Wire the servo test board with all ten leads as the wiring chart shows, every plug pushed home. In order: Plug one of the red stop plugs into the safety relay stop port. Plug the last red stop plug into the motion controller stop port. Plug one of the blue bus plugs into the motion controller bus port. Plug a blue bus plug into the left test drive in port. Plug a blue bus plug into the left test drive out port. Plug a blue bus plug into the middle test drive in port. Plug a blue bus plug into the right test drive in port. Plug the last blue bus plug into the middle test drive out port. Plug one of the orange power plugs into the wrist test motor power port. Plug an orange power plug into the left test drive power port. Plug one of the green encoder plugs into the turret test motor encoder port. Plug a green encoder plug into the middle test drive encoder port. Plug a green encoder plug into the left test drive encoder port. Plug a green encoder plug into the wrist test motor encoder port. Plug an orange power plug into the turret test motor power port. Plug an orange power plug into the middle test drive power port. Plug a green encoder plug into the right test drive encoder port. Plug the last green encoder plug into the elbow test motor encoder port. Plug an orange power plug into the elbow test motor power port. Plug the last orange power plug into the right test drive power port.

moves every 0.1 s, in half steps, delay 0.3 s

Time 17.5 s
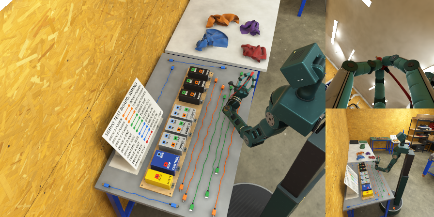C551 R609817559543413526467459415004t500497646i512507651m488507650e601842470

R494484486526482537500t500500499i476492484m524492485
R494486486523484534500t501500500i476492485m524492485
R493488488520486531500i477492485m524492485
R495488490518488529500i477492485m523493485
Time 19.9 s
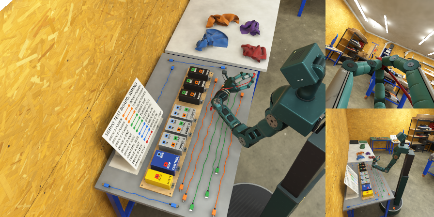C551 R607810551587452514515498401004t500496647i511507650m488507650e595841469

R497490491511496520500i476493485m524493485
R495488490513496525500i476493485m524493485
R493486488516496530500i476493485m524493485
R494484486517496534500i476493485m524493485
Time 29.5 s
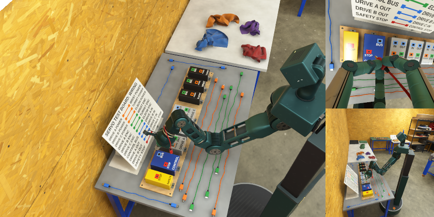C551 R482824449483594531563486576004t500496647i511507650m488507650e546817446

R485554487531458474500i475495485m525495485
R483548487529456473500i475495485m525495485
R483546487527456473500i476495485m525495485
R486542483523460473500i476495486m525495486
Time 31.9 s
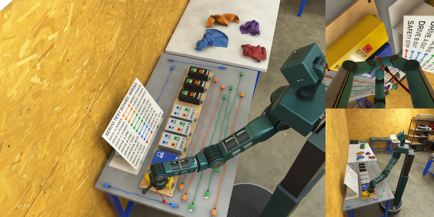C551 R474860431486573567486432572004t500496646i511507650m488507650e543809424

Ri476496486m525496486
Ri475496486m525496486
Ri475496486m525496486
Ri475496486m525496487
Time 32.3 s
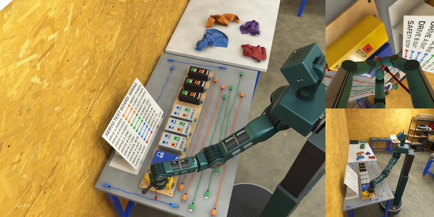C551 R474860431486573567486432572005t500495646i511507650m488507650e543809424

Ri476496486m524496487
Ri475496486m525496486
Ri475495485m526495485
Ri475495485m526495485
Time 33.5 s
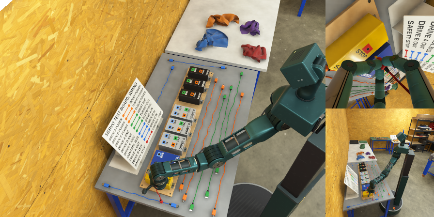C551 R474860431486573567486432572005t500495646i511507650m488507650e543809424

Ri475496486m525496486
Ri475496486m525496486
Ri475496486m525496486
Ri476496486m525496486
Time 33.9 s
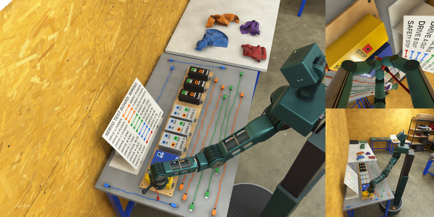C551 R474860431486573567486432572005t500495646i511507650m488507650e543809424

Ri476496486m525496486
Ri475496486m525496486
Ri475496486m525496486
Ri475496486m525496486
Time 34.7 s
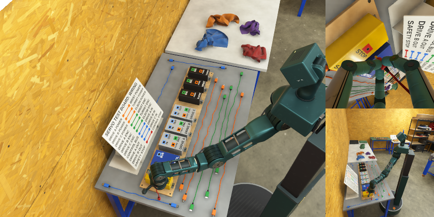C551 R474860431486573567486432572005t500495646i511507650m488507650e543809424

Ri475496486m525496486
Ri476496486m525496486
Ri476496486m525496486
Ri475496486m525496486
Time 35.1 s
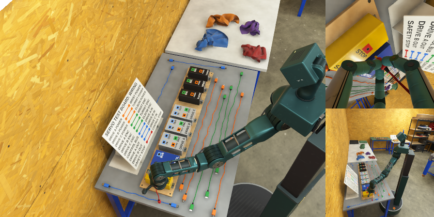C551 R474860431486573567486432572005t500495646i511507650m488507650e543809424

Ri475496486m525496486
R499496502i475496486m525496486
R498492506498502501500i476496486m525496486
R497486510495506503500i476496486m525496486
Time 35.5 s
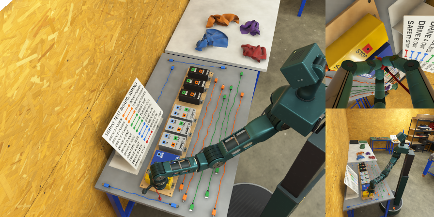C551 R474860431486573567486432572005t500495646i511507650m488507650e543809424

R497480516495508503500i475496486m525496486
R495472522494512505500i475496486m525496486
R496466526491514508500i476496486m525496486
R494460532489516509500i476496486m525496486
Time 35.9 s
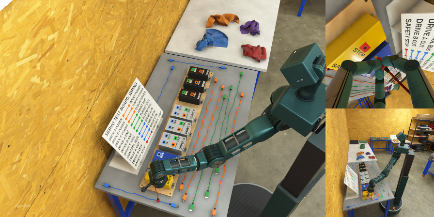C551 R474858432487574566488433573005t500495646i511507650m488507650e543809425

R495452538487520509500i475496486m525496486
R492444541484522512500i475496486m525496486
R490438547483524514500i476496486m525496486
R490434553483526516500i476496486m525496486
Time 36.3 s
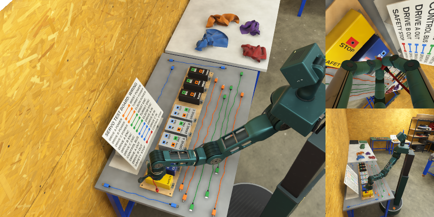C551 R473850438489578562500438578005t500495646i511507650m488507650e542809429

R490426562480530517500i476496486m525496486
R488420567478532518500i475496486m525496486
R486414573475532520500i475496486m525496486
R487414576475532522500i476496486m525496486
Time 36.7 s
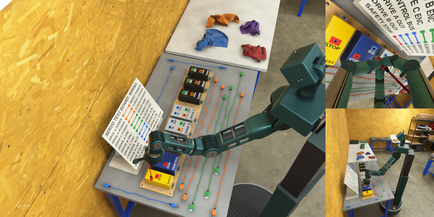C551 R470837448491585553521450584005t500495646i511507650m488507650e539807437

R489416578474532523500i476496486m525496486
R486416579476532524500i476496486m525496486
R486416579475532526500t500506497i479488487m521488487
R488418580475530526500
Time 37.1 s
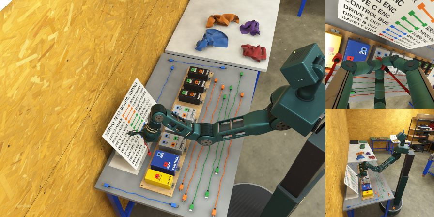C551 R467819463489592538547471583005t500495646i511507650m488507650e535801449

R489420583475528526500
R491424583477526527500t500505498i478488486m522487486
R498428583478526525500
R504432583480524523500t500505497i478487485
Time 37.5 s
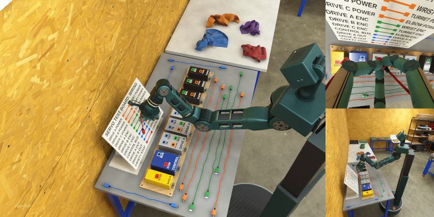C551 R464802480479595524568496573004t500497646i512507651m488507651e534793464

R513440581483520522500m523487485
R521446582483518520500t500506497
R527452582484516518500
R534456579487514517500t500505497
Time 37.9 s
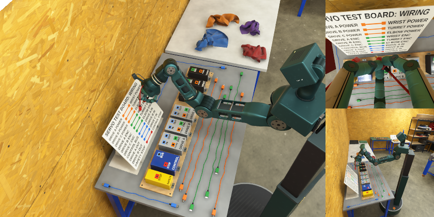C551 R463786497466593514579520558003t500498646i512507651m488507651e536786478

R543464580489514515500t500505497i477487485
R552468576492512512500
R558474570493508510500
R563478561495504509500
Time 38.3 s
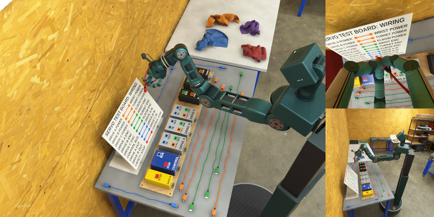C551 R469776514455589509581536546003t500498646i512507651m488507652e543782491

R567486548496500505500
R567492533497496503500t500506496
R562496517498492501500
R558498503498490501500
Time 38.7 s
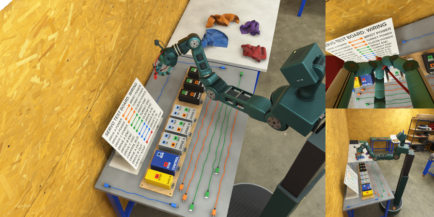C551 R481771529449586507580544540003t500498646i512507652m488507652e551782502

R552500489500488500500
R543500475500486500500t500506497
R535500461500484500500
R530502449498482499500
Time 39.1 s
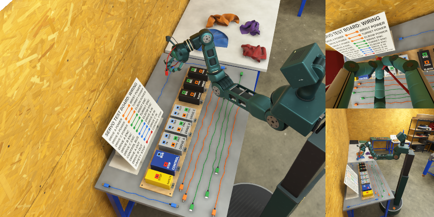C551 R495770532447585503577546543003t500499646i512507652m488507652e560784509

R523500438498482499500i476486484m524486484
R517500432500480500500
R508500425500480500500
R502500423498480499500
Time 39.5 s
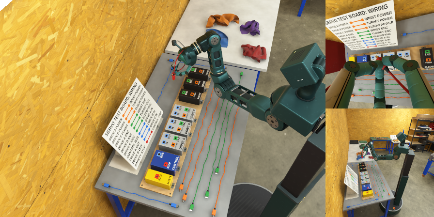C551 R502770522447585497571547552003t500499646i512507652m488507652e563788510

R499500427498482499500
R497500434500484500500
R497498443500486500500
R498498451500488500500
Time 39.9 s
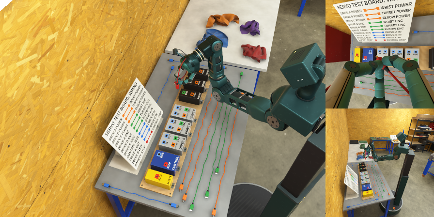C551 R504770507448585489563547562003t500499647i512507652m488507652e560791506

R498500460500490500500
R497500468500492500500
R499500477500494500500
R500500485500496500500
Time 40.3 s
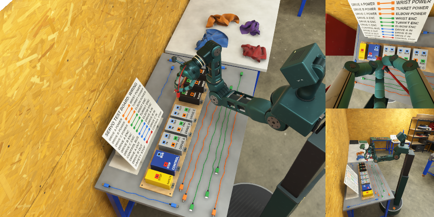C551 R504770495449585485557547568003t500499647i512507652m488507652e557793502

hold
hold
hold
hold
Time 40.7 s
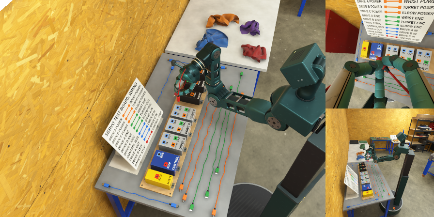C551 R503770490449585483554546570003t500499647i512507652m488507652e555793500

hold
hold
hold
hold
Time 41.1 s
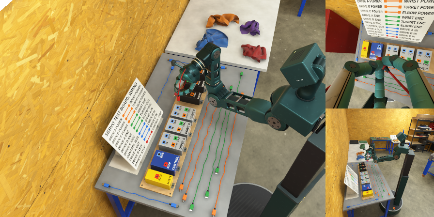C551 R503770490449585483554546570003t500499647i512507652m488507652e555793500

hold
hold
R501504498
R501510498
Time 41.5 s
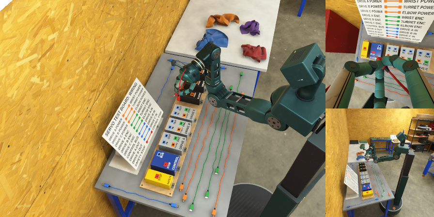C551 R503770490449585483554546570003t500499647i512507652m488507652e555793500

R499518498
R499524498500502500500
R499530496500504500500
R500536494501504498500
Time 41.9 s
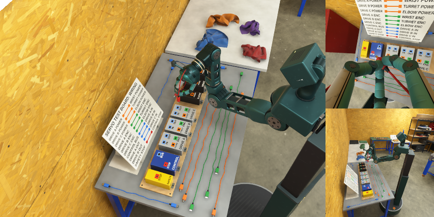C551 R503772490449585483554546570003t500499647i512507652m488507652e555794500

R498536487
R494534479502502499500
R487530469
R479526458500502500500
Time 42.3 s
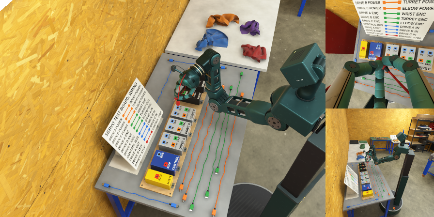C551 R503780489450585485556546569003t500499647i512507652m488507652e556802496

R474522448
R471520445
R469522443
R469526443
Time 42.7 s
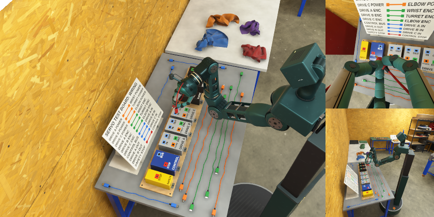C551 R500785482450585486557545568003t500499647i512507652m488507652e555806491

R471528443
R473532446502500501500
R476538447505500497500
R481546446508498494500
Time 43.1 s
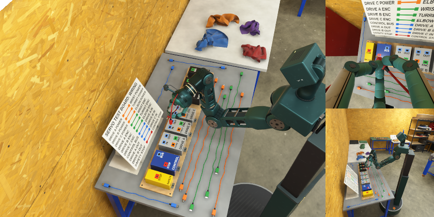C551 R493790469450585486557545568003t500499647i512507652m488507652e551811480

R483552447513498491500
R487560448519496487500
R489568448527494481500
R490574449532492478500
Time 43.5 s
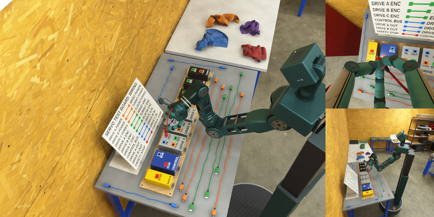C551 R489799458452587489558540571003t500499647i512507652m488507652e550816469

R490578449535490475500
R489578453539486476500
R488576459541480477500
R484574464541476477500
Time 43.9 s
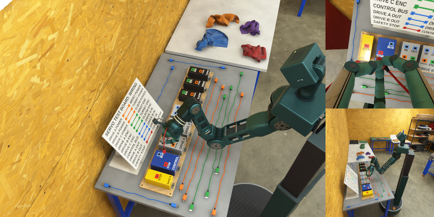C551 R487814448465594506558517579003t500499647i512507652m488507652e550820455

R480570471541472475500
R478564477541466475500
R476558484539462474500
R476554489535460473500
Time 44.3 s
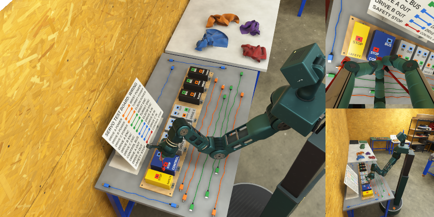C551 R484831440479593530545482587003t500499647i512507652m488507652e550821442

R478548491531460474500
R478544489527462475500
R482544484522468477500
R484542478516476482500
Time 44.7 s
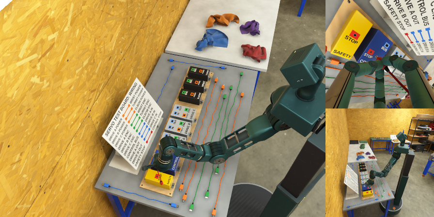C551 R479843437486585551514451586003t500499647i512507652m488507652e548817434

R487540475508484488500
R491538476504490493500
R494534479
R495526482
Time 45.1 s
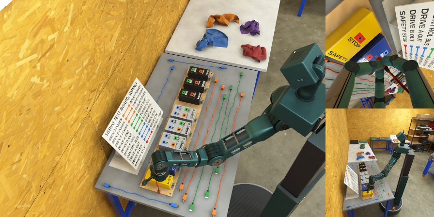C551 R475852434487578561488438577003t500499647i512507652m488507652e544811428

R497516489
R499510496
R501506498
hold
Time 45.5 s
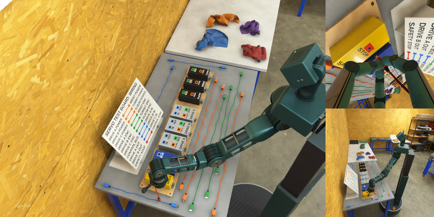C551 R474859430487578562484437576003t500499647i512507652m488507652e542808425

R500500500
hold
hold
hold
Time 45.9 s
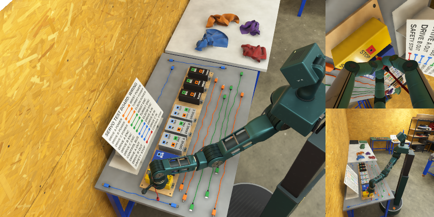C551 R474860429487578561484437576003t500499647i512507652m488507652e542808425

hold
hold
hold
hold
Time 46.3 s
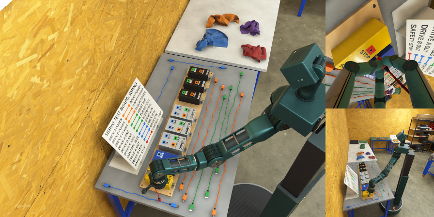C551 R474860429487578561484437576003t500499647i512507652m488507652e542808425

hold
hold
hold
hold
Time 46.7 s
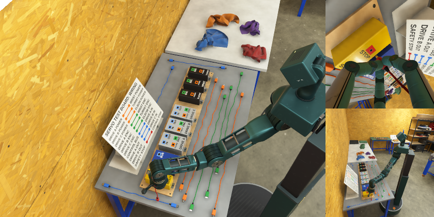C551 R474860429487578561484437576003t500499647i512507652m488507652e542808425

hold
hold
hold
hold
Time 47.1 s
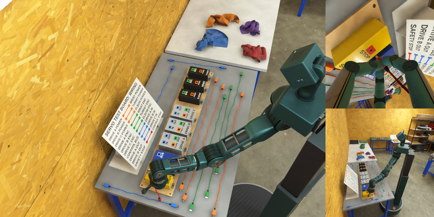C551 R474860429487578561484437576003t500499647i512507652m488507652e542808425

hold
hold
hold
hold
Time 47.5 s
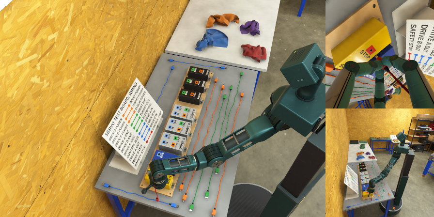C551 R474860429487578561484437576003t500499647i512507652m488507652e542808425

hold
hold
hold
hold
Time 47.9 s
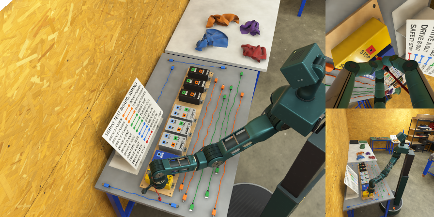C551 R474860429487578561484437576003t500499647i512507652m488507652e542808425

hold
hold
hold
hold
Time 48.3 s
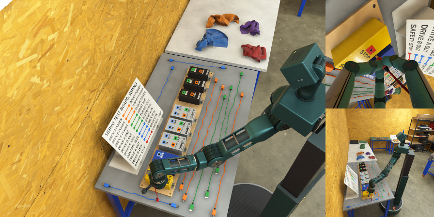C551 R474860429487578561484437576003t500499647i512507652m488507652e542808425

hold
hold
hold
hold
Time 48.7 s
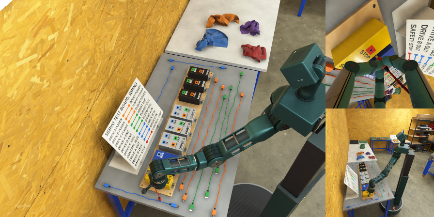C551 R474860429487578561484437576003t500499647i512507652m488507652e542808425

hold
hold
hold
hold
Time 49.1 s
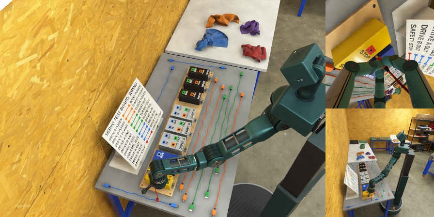C551 R474860429487578561484437576003t500499647i512507652m488507652e542808425

hold
hold
hold
hold
